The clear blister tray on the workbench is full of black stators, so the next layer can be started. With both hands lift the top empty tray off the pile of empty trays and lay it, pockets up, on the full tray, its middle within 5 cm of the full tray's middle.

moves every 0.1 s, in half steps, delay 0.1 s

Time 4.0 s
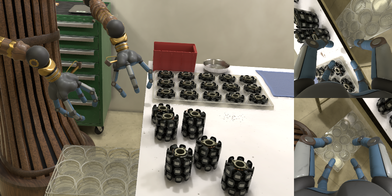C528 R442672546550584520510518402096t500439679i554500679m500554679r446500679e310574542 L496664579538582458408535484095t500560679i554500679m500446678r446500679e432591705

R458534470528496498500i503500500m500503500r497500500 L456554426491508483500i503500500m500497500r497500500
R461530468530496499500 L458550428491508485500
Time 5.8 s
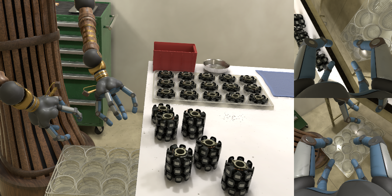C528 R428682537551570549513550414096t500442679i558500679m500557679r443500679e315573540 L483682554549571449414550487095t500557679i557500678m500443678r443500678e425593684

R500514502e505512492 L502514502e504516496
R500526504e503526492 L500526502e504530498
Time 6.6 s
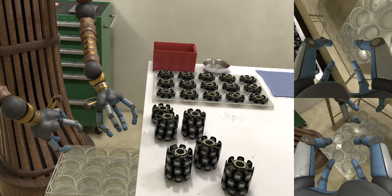C528 R428698537551570549513550414096t500442679i558500679m500557679r443500679e316586540 L483697554549571449414550487095t500557679i557500678m500443678r443500678e426605683

R500536502e504540498 L500536504e500540498
R500538502e504540498 L500538504e500540498
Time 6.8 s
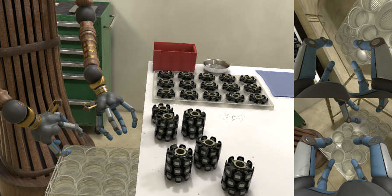C528 R428701537551570549513550414096t500442679i558500679m500557679r443500679e316590539 L483701554549571449414550487095t500557679i557500678m500443678r443500678e426610683

R500538502e504540500 L500538502e498540496
R500536502e504540500 L502536502e498540496
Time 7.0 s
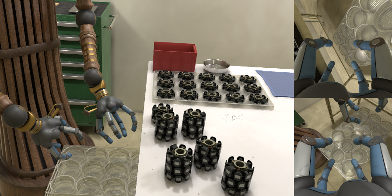C528 R428706537551570549513550414096t500442679i558500679m500557679r443500679e316595539 L483706554549571449414550487095t500557679i557500678m500443678r443500678e426614683

R500536502e502538498 L500536502e500540498
R500536502e502540498 L498536502e500540498
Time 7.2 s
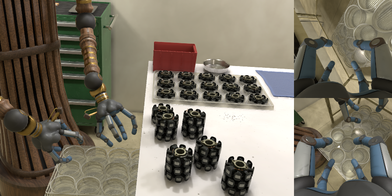C528 R428710537551570549513550414096t500442679i558500679m500557679r443500679e316599540 L483709554549571449414550487095t500557679i557500678m500443678r443500678e426619683

R500536502e504540498 L500538500e498540496
R500538502e504540498 L502538502e498540496
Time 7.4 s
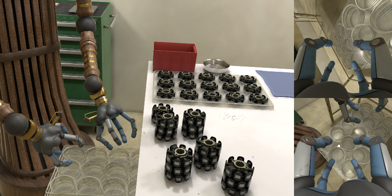C528 R428715537551570549513550414096t500442679i558500679m500557679r443500679e316603539 L483715554549571449414550487095t500557679i557500678m500443678r443500678e426623683

R500534502e502540498 L500534502e500540500
R500526502e496536496 L498526502e502540502
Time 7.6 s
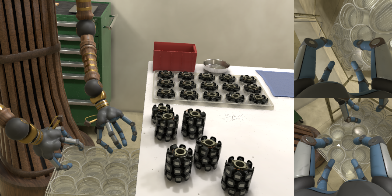C528 R428720537551570549513550414096t500442679i558500679m500557679r443500679e316608539 L483719554549571449414550487095t500557679i557500678m500443678r443500678e426628683

R500514502e498522496 L498514502e500526502
hold
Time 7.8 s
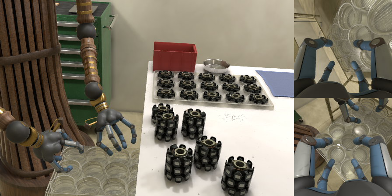C528 R428722537551570549513550414096t500442679i558500679m500557679r443500679e315612539 L482722554549571449414550487095t500557679i557500678m500443678r443500678e426632684

hold
hold
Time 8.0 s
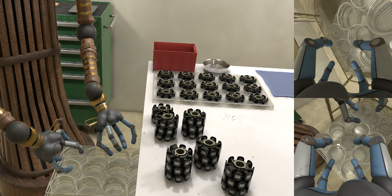C528 R428722537551570549513550414096t500442679i558500679m500557679r443500679e315613539 L483722554549571449414550487095t500557679i557500678m500443678r443500678e426633684

hold
hold
R518506504 L518508502
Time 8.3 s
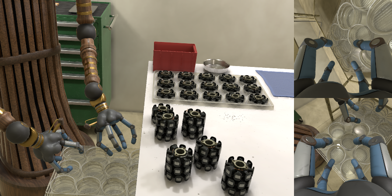C528 R428722537551570549513550414096t500442679i558500679m500557679r443500679e315613539 L483722554549571449414550487095t500557679i557500678m500443678r443500678e426633684

R534514503 L536516501
R544526502 L546526500
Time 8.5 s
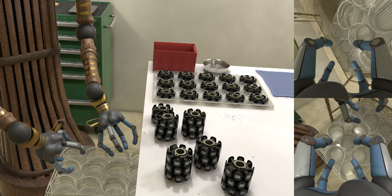C528 R430723537551570549513550414096t500442679i558500679m500557679r443500679e317613539 L484723554549571449415550487095t500557679i557500678m500443678r443500678e426633683

R548534500 L548536502
R540540500498500502500 L538542501
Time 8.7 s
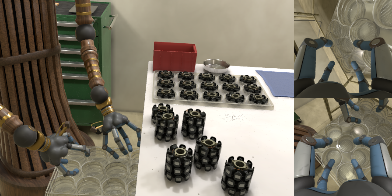C528 R436727537551570550513551415096t500442679i558500679m500557679r443500679e323614539 L491727554549571449414550487095t500557679i557500678m500443678r443500678e425633680

R528544500 L526544502
R516542501 L514540503
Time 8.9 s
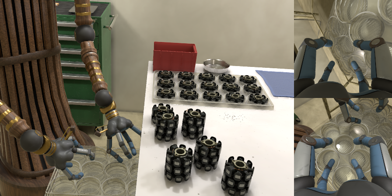C528 R440732536550571550513551415096t500442679i558500679m500557679r443500679e332615540 L495732554549571449414550487095t500557679i557500678m500443678r443500678e425633676

R506536501 L506534503
R502526502 L502526502
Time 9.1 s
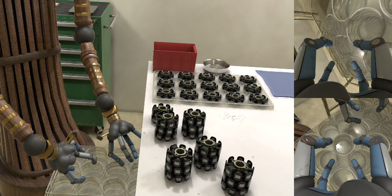C528 R442736536551571550513550415096t500442679i558500679m500557679r443500679e339616541 L496737554549571449414550487095t500557679i557500678m500443678r443500678e425633672

R500516504 L502516500500500500500
R500506500 L500508502
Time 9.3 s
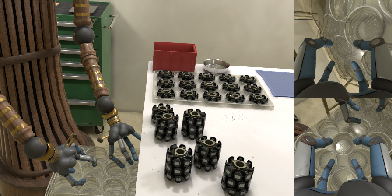C528 R442739537551571549513550415096t500442679i558500679m500557679r443500679e343616543 L496739553549570449414550487095t500557679i557500678m500443678r443500678e425632669

R500500500
hold
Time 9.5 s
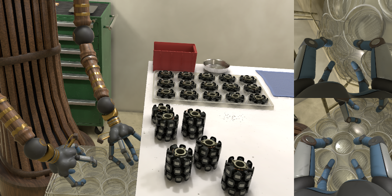C528 R442740537551571549513550414096t500442679i558500679m500557679r443500679e344616543 L496740554549571449414550487095t500557679i557500678m500443678r443500678e424632668

L500498502
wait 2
R498500502t500505500i495500500m500495500r505500500 L500500502t500495500i495500500m500505500r505500500
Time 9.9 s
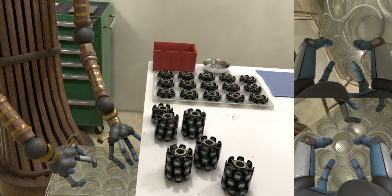C528 R442740536551571549513550414096t500442679i558500679m500557679r443500679e344616543 L496740554549571449414550487095t500557679i557500678m500443678r443500678e424632668

R498502500t500511500i489500500m500489500r511500500 L498502504t500489500i489500500m500510500r510500500
R496502500t500512500i489500500m500489500r512500500 L497502506t500488500i489500500m500511500r511500500
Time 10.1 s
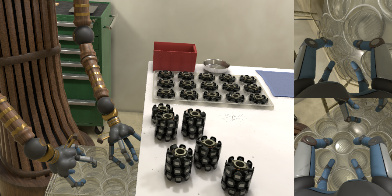C528 R442740536551571549513550414090t500445679i555500679m500555679r445500679e344616543 L496740554549571449414550487090t500554679i555500678m500445678r445500678e424632668

R496502498t500512500i488500500m500488500r512500500 L497502506t500496500i489500500m500511500r511500500
R498500500t500500499i499500500m499499500r501501500 Li499500500m500501500r501500500
